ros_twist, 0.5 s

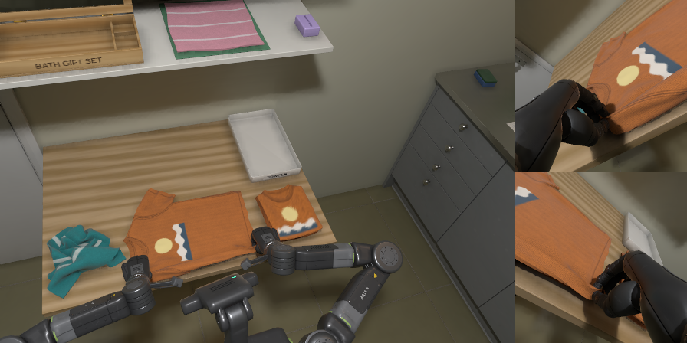R 489 -187 39, 20 0 -98, 98 0 20, 0, tips 16 43 123, 21 58 126, 4 56 125, -13 54 121, -27 55 109. L 489 178 39, 20 0 -98, -98 0 -20, 0, tips 15 -44 122, 22 -57 125, 4 -56 124, -13 -53 122, -28 -55 110. Base. Camera -109 124 1244, 58 -26 -77, -31 -95 9

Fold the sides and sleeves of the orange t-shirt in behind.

right_twist: {linear: {x: 0.010, y: 0.002, z: 0.034}, angular: {x: 0.00, y: 0.10, z: 0.00}}
right_gripper: {position: 0.019}
right_thumb: {thumb_x: -0.002, thumb_y: -0.019, thumb_z: 0.004}
right_index: {index_x: 0.000, index_y: 0.010, index_z: 0.002}
right_middle: {middle_x: -0.001, middle_y: 0.007, middle_z: 0.001}
right_ring: {ring_x: 0.000, ring_y: 0.006, ring_z: 0.000}
right_little: {little_x: 0.000, little_y: 0.013, little_z: 0.000}
left_twist: {linear: {x: 0.012, y: 0.003, z: 0.031}, angular: {x: 0.00, y: 0.10, z: 0.00}}
left_gripper: {position: 0.021}
left_thumb: {thumb_x: -0.001, thumb_y: 0.023, thumb_z: 0.004}
left_index: {index_x: 0.000, index_y: -0.013, index_z: 0.002}
left_middle: {middle_x: -0.001, middle_y: -0.009, middle_z: 0.002}
left_ring: {ring_x: 0.000, ring_y: -0.015, ring_z: -0.001}
left_little: {little_x: 0.001, little_y: -0.010, little_z: 0.000}
cmd_vel: {linear: {x: 0.000, y: 0.000}, angular: {z: 0.000}}
